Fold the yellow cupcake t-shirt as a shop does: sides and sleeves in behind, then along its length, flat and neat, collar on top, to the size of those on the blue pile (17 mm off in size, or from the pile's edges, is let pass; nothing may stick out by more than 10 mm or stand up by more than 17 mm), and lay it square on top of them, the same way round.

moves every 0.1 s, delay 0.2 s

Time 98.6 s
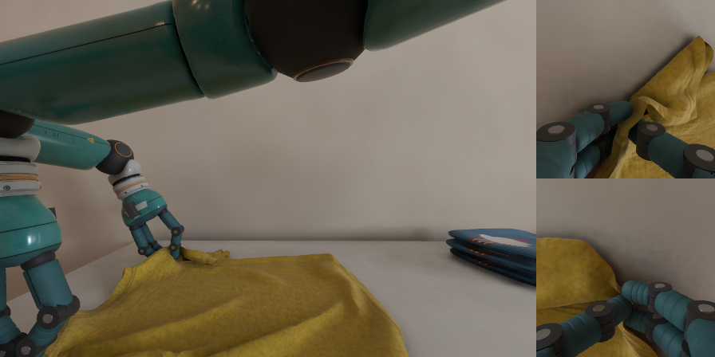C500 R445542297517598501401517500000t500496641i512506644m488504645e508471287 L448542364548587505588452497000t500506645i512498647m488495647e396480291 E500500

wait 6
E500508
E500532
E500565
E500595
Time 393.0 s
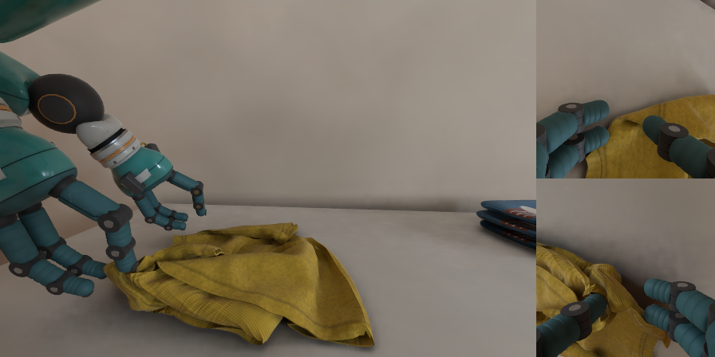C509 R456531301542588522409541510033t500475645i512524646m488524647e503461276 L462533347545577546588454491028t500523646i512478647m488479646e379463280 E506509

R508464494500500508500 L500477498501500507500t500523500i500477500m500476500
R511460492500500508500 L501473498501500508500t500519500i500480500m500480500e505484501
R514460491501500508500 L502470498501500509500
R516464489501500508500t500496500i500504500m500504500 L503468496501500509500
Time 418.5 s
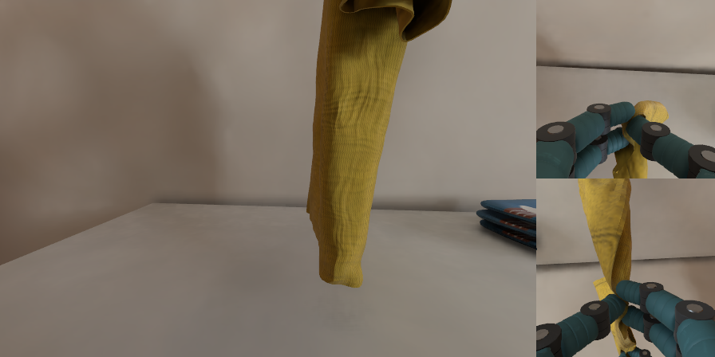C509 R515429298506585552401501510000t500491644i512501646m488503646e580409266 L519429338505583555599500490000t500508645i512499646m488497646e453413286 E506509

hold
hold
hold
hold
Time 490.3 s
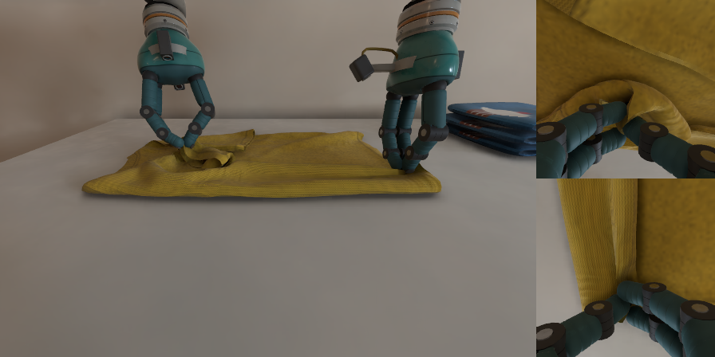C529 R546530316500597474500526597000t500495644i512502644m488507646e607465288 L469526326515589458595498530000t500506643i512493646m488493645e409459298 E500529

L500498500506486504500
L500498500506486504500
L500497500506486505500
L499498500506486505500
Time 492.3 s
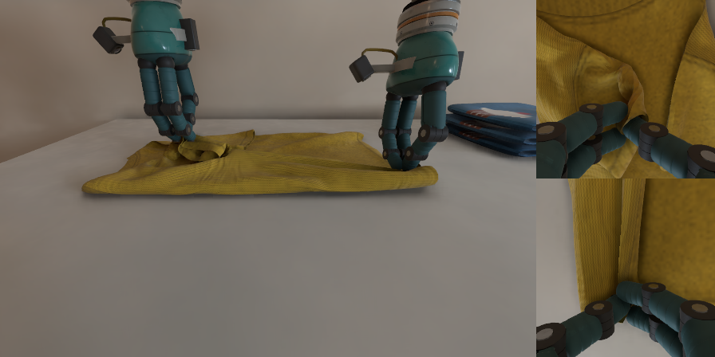C529 R546530316501597474500526597000t500495644i512501644m488507646e607465288 L469524328503600498503501600000t500506643i512494646m488493645e405444293 E500529

L500500501500483504500
Rm500491497 L501500501499483504500
L501501501498484503500
L500500502498485503500
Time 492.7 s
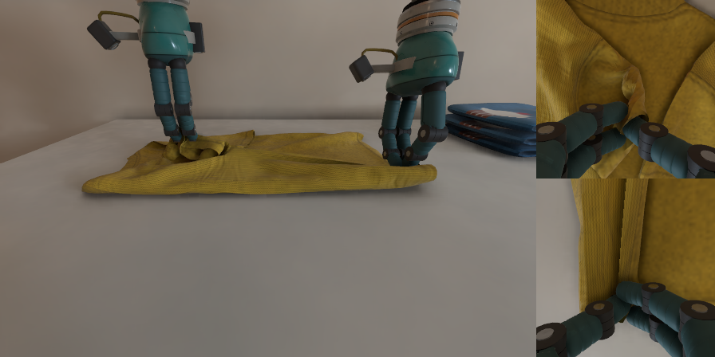C529 R546530316500597474500526597000t500495644i512501644m488507646e607465288 L468524328498600499480501598000t500506643i512494646m488493645e408442294 E500529

L500500502498485503500
L500501501498485503500
Ri500497499 L500501501499486503500
L500501501499487503500
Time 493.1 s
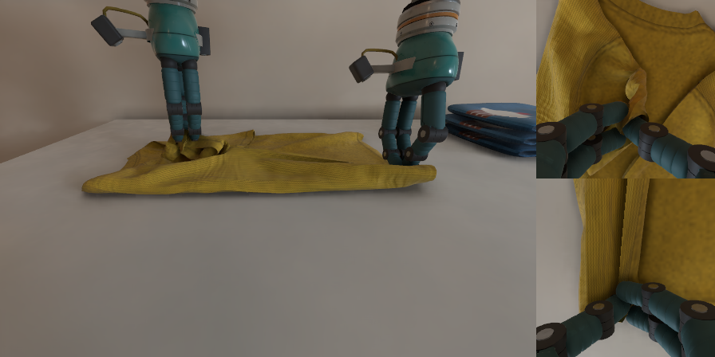C529 R546531316501597474500526597000t500495644i512501644m488507647e607465288 L469524329494600495458502591000t500506643i512494646m488493645e411442295 E500529

L500501501499487503500
Rt500508496 L500502501499488502500
L500501501499488502500e506497502
L500501501499489502500
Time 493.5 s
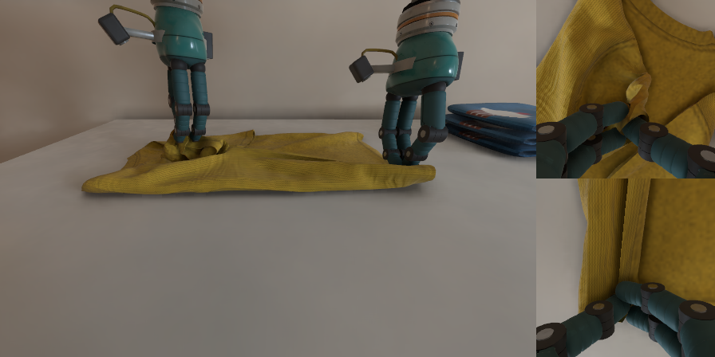C529 R546531316500597474500526597000t500495644i512501644m488507647e607465288 L469525329491599492440501580000t500506643i512494646m488493645e414442296 E500529

L500501501499490502500
L500501501499490502500
L500501501499491502500
L500501500499495501500
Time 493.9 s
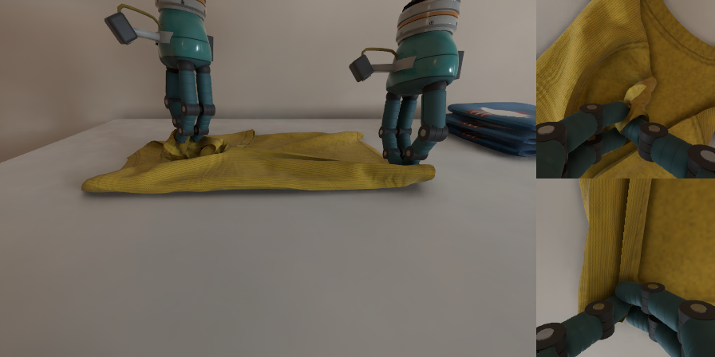C529 R546530316500597474500526597000t500495644i512501644m488507647e607465288 L469525329490599488428501569000t500506643i512494646m488493645e416442297 E500529

hold
hold
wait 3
R500499499501500500500 L499499500500503500500
R500498498 L499498500501506499500
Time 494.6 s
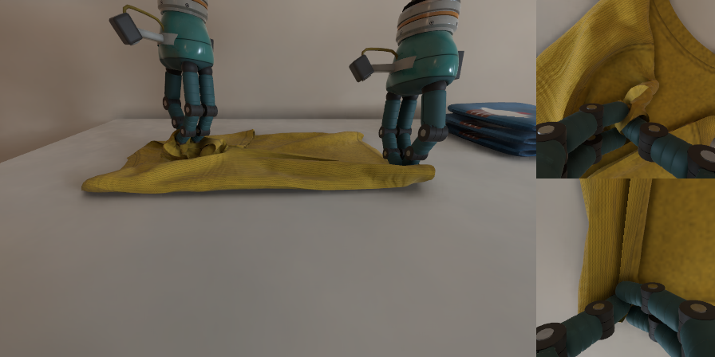C529 R546530316500597474500526597000t500495644i512501644m488507647e607465288 L469525329489599487424501565000t500506643i512494646m488493645e417442298 E500529

R500496498501500500500 L500497500501508499500
R500496498501500500500 L500498499501509499500
R500497498502500500500 L500498498501510498500
R500497498502500500500 L500497499501510498500
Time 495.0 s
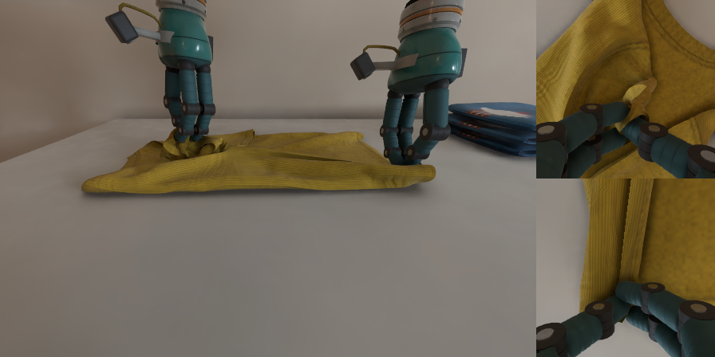C529 R546529316500597475500525597000t500495644i512501644m488507647e608465287 L469525329489599488429501570000t500506643i512494646m488493645e416442297 E500529

R500496497502500500500 L499497498500511498500
R500496497 L499497497500511498500
R500496497502500501500 L499497497501512498500
R500496496502500501500 L500497497501513498500
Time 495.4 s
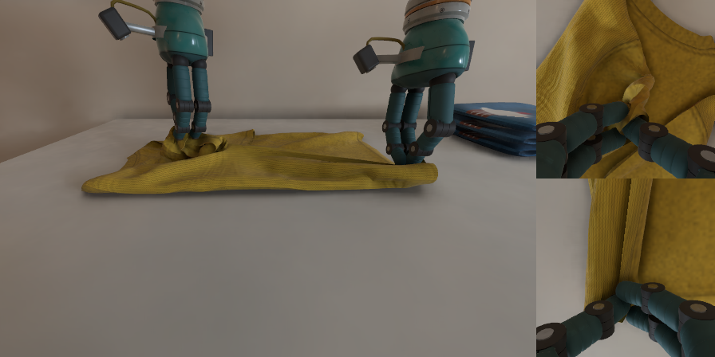C529 R546528315500598478500522598000t500495644i512501644m488507647e609464286 L469523329491599491441502581000t500506643i512494646m488493645e414441296 E500529

R500497495502500500500 L500496497501513498500
R500497496502500500500 L500496496501513498500
R500496496502500500500 L500496495501514498500
R500496495502500500500 L499496495501514497500
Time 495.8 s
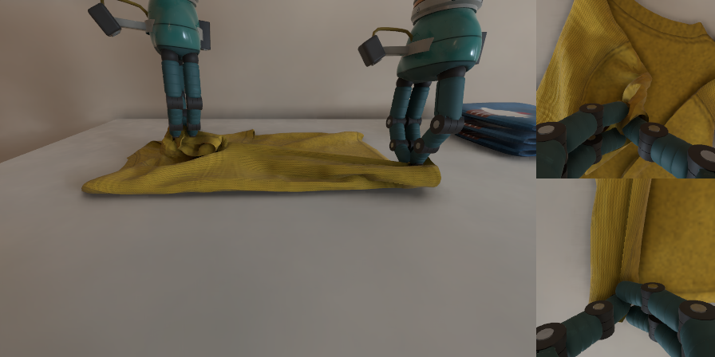C529 R546526313500598481500519598000t500495644i512501644m488507647e610463285 L468522327492600494457502590000t500506643i512494646m488493645e412441295 E500529

R500497495502500500500 L499495495501514497500
R500497494502500500500 L499495494501515498500
R500497494502500500500 L500495493501516498500e494494495
R500497493502500500500e503493497 L500495493501516497500
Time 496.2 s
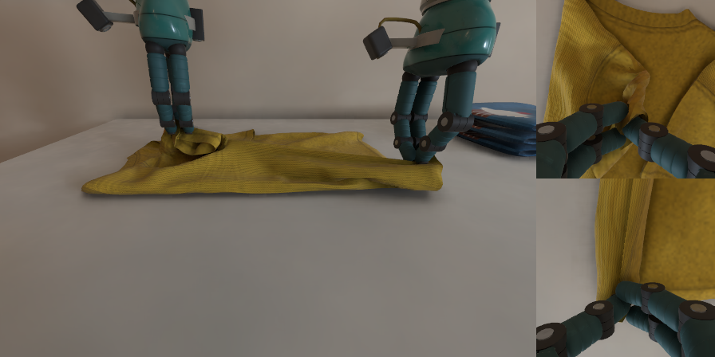C529 R546525311500599484500516599000t500495644i512501644m488507647e612461284 L468520325495600497478502597000t500506643i512494646m488493645e408440293 E500529

R500497493502500500500 L499495493501515497500
R500497493502500500500 L499494494501516497500
R500498493502500500500 L499493494500516498500
R500499492502500500500 L500493492499516499500
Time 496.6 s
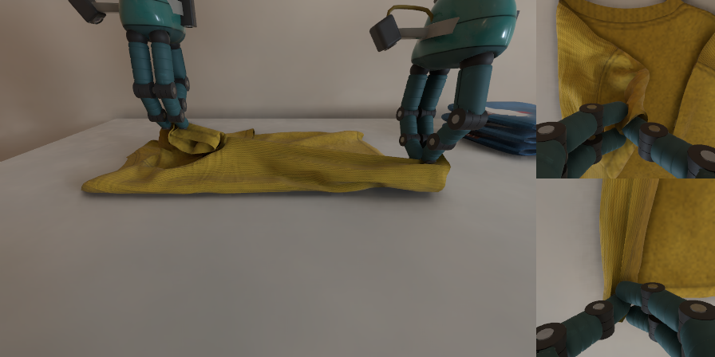C529 R546523308500599488500512599000t500495644i512501644m488507647e613459282 L468517322499600500501500600000t500506643i512494646m488493645e405438291 E500529

R500499492502500500500 L500493491499517499500
R500500493502500500500 L499492491499517498500
R500501493502500500500 L499491490499517498500
R500501493502500500500 L499491489498517499500
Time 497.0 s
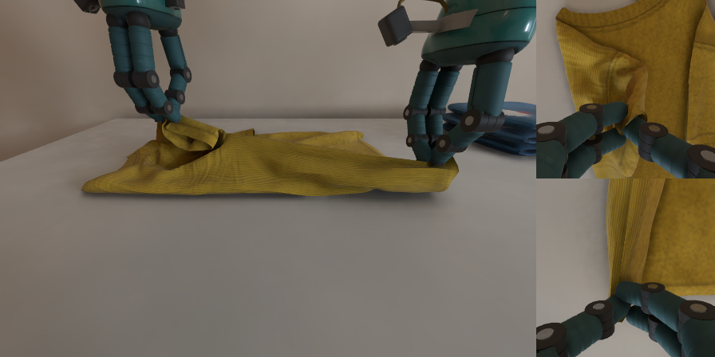C529 R546522305500600491500509600000t500495644i512501644m488507647e615458281 L468514319501600499527500596000t500506643i512494646m488493645e402438289 E500529

R500501493503500500500 L500491489499516499500
R500502493 L500491488499516499500
R500503493502500500500 L500492486499516498500
R500503493502500500500 L499493486499516498500e495494494
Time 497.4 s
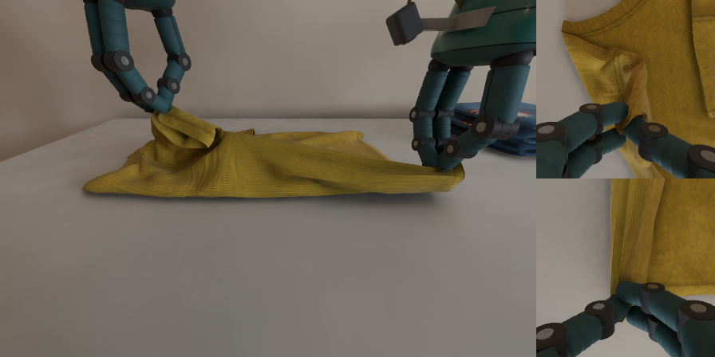C529 R546523302500600495500505600000t500495644i512501644m488507647e617458279 L468510314503600497550501587000t500506643i512494646m488493645e399437287 E500529

R500503493502500500500 L499494485499516499500e496495495
R501503494502500500500 L500495484499515499500
R501503494502500499500 L500498483498515499500
R500502495502500500500 L499498482498514498500
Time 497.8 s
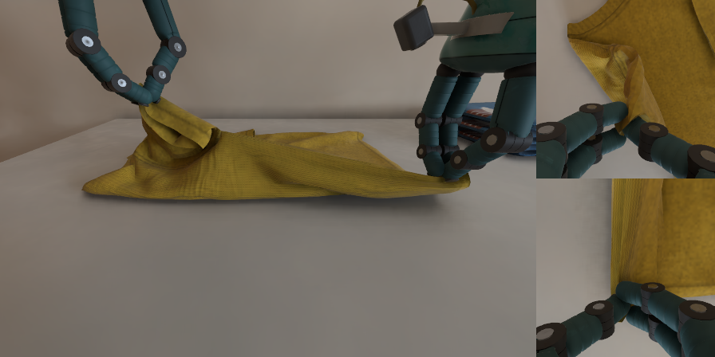C529 R546524299499600498500502600000t500495644i512501644m488507647e618458278 L468507307505600495572500570000t500506643i512494646m488493645e396436285 E500529

R499503495502500500500 L499502477496512497500
R500504496 L499507473494510497500
R500504496501500500500 L499512470493509497500
R500504496501500500500 L499515468493508496500e492506496
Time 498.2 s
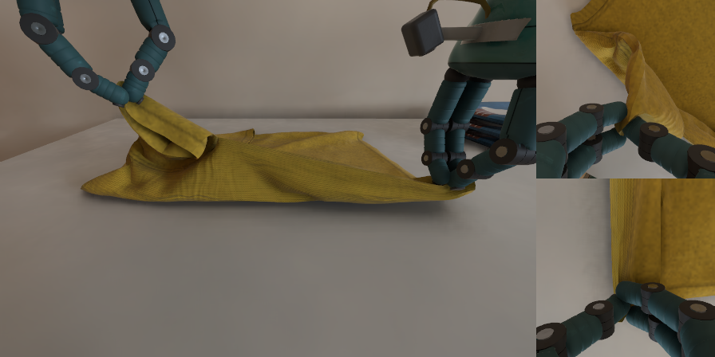C529 R546525297500600501500499600000t500495644i512501644m488507647e618458277 L468507298507599489584500554000t500506643i512494646m488493645e393437283 E500529

R500504496501500500500 L499516469494507496500
R500504496501500500500 L500517472494505496500
R500504497501500500500 L500518477494503497500
R500503497501500500500 L500518481494501497500
